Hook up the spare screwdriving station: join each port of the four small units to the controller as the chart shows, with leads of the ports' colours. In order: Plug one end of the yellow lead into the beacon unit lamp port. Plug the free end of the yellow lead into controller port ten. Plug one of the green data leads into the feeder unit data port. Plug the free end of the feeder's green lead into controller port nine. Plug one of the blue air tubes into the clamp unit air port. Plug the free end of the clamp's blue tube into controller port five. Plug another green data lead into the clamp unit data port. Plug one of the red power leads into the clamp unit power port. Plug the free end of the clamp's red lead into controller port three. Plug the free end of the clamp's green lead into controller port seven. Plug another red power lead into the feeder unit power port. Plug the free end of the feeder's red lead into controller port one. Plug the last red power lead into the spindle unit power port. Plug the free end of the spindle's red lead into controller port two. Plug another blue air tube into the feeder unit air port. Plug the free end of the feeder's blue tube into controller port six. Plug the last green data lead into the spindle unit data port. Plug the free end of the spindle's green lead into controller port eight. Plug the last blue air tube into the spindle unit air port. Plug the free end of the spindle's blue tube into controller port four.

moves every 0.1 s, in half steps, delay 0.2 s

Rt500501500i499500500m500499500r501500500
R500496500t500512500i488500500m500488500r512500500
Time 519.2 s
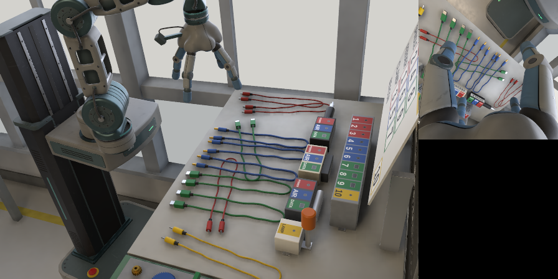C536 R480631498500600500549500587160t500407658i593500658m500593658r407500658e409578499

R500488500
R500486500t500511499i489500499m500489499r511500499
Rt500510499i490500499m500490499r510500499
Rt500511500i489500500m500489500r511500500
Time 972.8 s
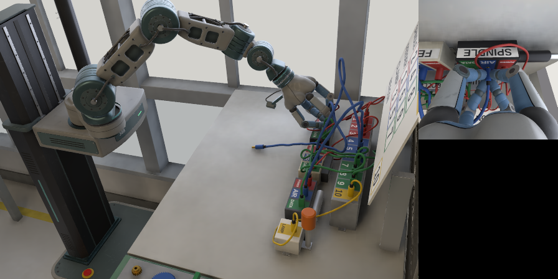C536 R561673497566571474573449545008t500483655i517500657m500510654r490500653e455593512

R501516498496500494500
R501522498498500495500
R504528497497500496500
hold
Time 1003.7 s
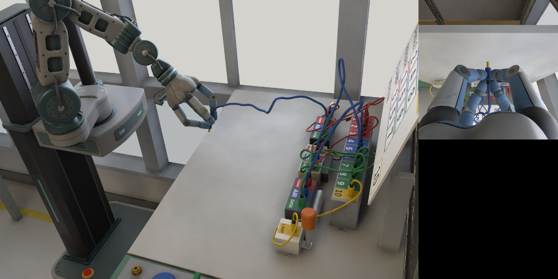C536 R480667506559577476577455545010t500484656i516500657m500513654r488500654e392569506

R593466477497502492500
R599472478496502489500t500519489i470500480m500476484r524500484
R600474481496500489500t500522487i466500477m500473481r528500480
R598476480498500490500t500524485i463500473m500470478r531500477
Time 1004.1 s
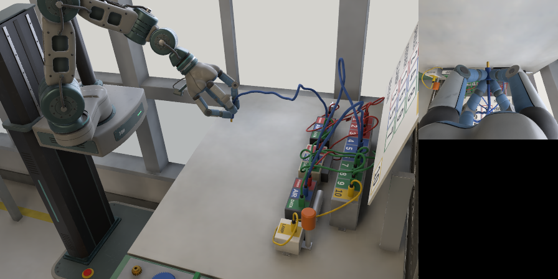C536 R498658501562574475576452545010t500484656i516500657m500513654r488500654e398570505

R598476480499500488500t500525484i462500471m500468476r532500475
R601476479497500488500e558526503
R599478478496500489500
R595480476498500490500
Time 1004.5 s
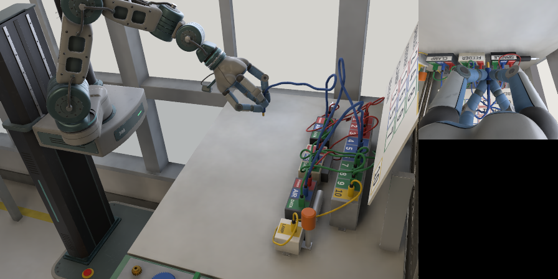C536 R519653497567569474572448545008t500484656i516500657m500512654r489500654e412573506

R593484475498500490500
R583490475497500492500
R571494476
R563500474500500496500
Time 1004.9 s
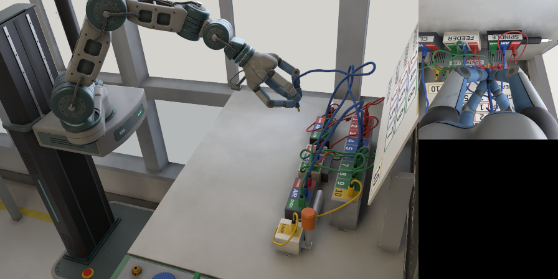C536 R540649491571565472569445546006t500485655i515500656m500510653r490500653e426579506

R561502474500500496500
R560504471
R561508469
R557512467
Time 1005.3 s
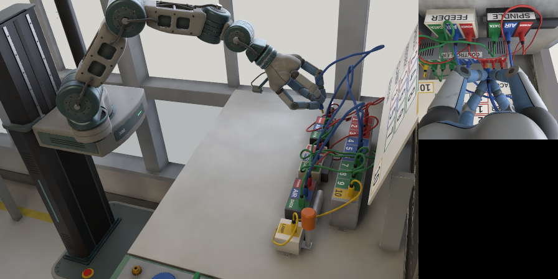C536 R553648485572563472568443547006t500485655i516500656m500510653r490500653e438584505

R553512467
R540510470
R529510472
R521510470
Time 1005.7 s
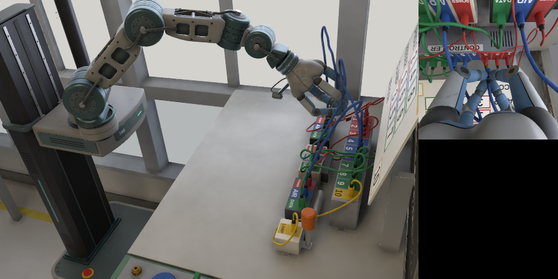C536 R565651478572563472568443547006t500485655i516500656m500510653r490500653e448590503

R516512470
R514514469
R513512468
R513512468e510522483
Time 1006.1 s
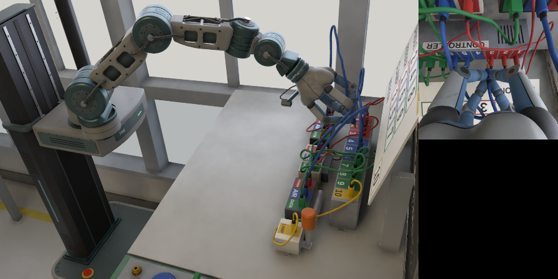C536 R570653472572563472568443547006t500485655i516500656m500510653r490500653e453594500

R510512474
R506508483
hold
hold
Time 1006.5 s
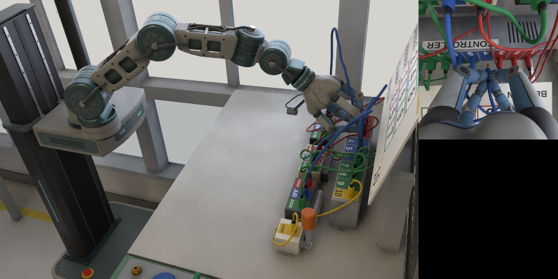C536 R572656466572563472568443546006t500485655i516500656m500510653r490500653e456598497

hold
R501498498
hold
hold
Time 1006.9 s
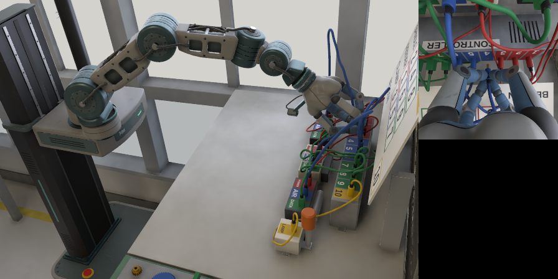C536 R572656466572563472568443546006t500485655i516500656m500510653r490500653e456598496

hold
R503502499502498505500
R504502497506498512500
R506504496509498519500
R507504494510500525500
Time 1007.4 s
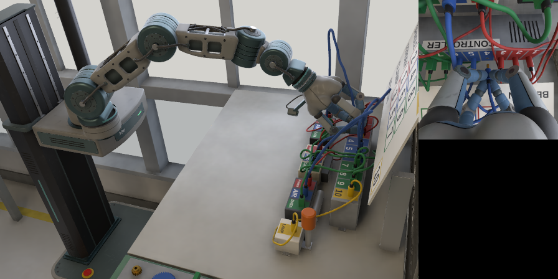C536 R572656466572564472568444546006t500485655i516500656m500510653r490500653e457598496

R509506495511498527500
R509506495512498526500
R507506494510500520500
R504504497507500514500
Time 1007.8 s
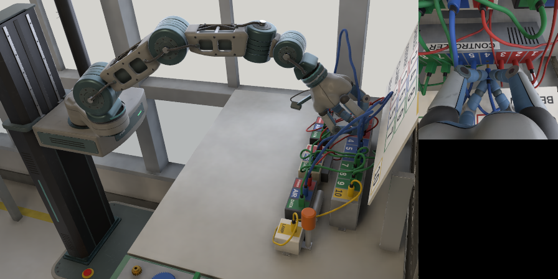C536 R574657465560577478576452543006t500485655i516500656m500510653r490500653e464602496

R501506498
R502508496
R502508496
R504506497
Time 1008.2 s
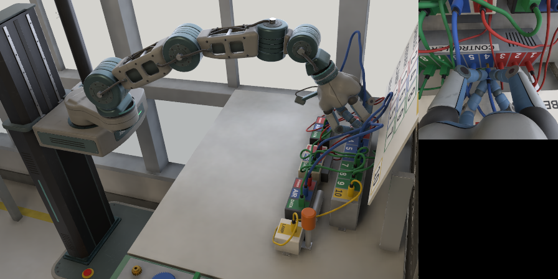C536 R574658465552584482581458541006t500485655i516500656m500510653r491500653e471607496

R504504497
R504506495
R503508499
R500512500
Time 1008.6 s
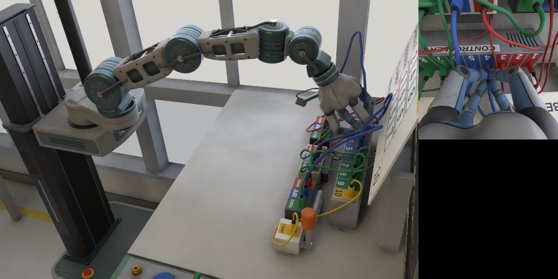C536 R575659464552584482581458541006t500485655i516500656m500510653r491500653e472608496

hold
R503510499
hold
hold
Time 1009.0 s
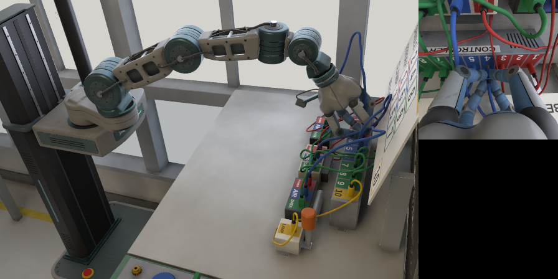C536 R575660464552583482581458541006t500485655i516500656m500510653r490500653e472608496

R503518499
R504526497501500498500
R504532497
R504534497501500498500
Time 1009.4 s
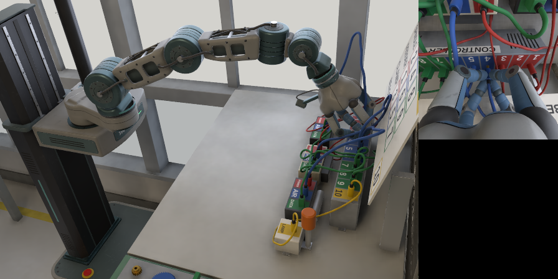C536 R575661464552583482581458541006t500485655i516500656m500510653r490500653e472608496

hold
hold
R504520497
R501510498
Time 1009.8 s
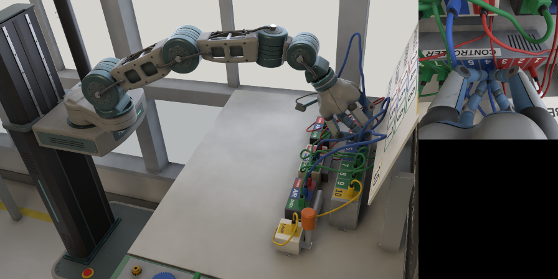C536 R575663464554582481580457542006t500485655i516500656m500510653r490500653e471608496

R501502498
R498498499
R498496499501500498500
hold
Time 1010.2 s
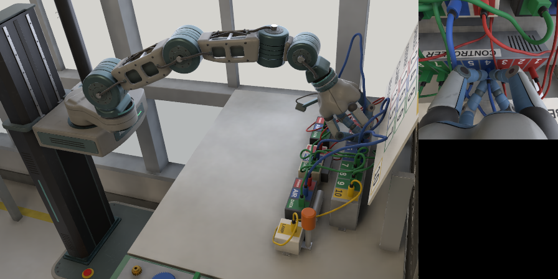C536 R575663464553583482581458542006t500485655i516500656m500510653r490500653e471608496

hold
hold
R501494498
hold
R500494500
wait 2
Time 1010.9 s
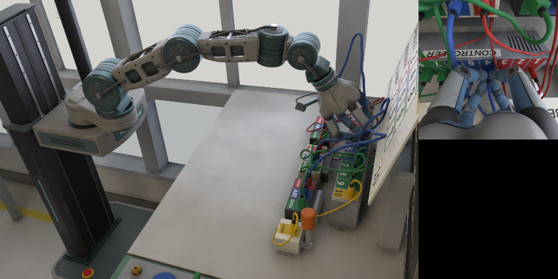C536 R575662464553583481581458542006t500485655i516500656m500510653r490500653e471607496

hold
R501498498
R501502498i463500472m500471478r529500478
Rt500517490i472500481m500480486r520500486
R501498498t500502498i492500494m500499498r501500498
Rt500492502i507500501m500513504r487500504
Rt500490502i509500501m500515504r484500505
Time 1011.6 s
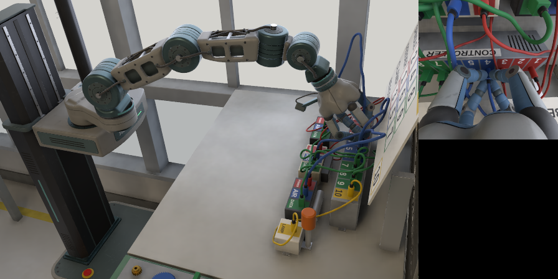C536 R575662464553583481580458542006t500485655i516500657m500510653r490500653e471607496

R498500499t500490502i509500501m500516504r483500505
R497502496t500493502i505500501m500512503r483500505
R493492497t500495501m500508502r485500504
R487480500r486500503
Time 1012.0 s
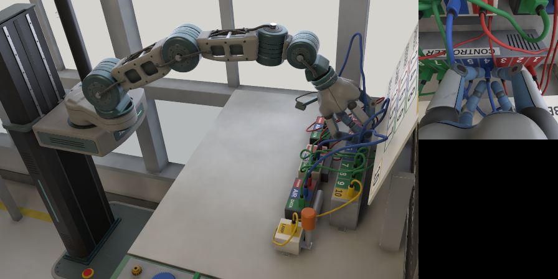C536 R575662465554582481580457541028t500476657i524500657m500523657r482500655e470607496

R481468502t500498500i499500500m500502500r488500503
R478458505t500501500i498500499m500498499r496500501e479478497
R472454509t500507497i491500496m500488495r510500496
R460456514t500513494i483500492m500480491r521500491
